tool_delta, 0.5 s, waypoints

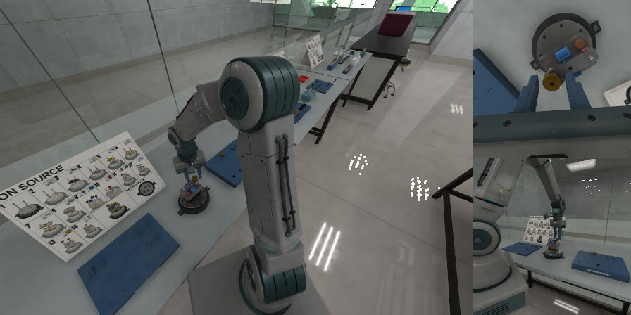R -173 558 439, 0 100 1, -91 0 -41, 36. Base. Camera 699, 0 71 71, 100 0 0

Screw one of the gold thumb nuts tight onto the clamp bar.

R500500500500500500479 B500500500
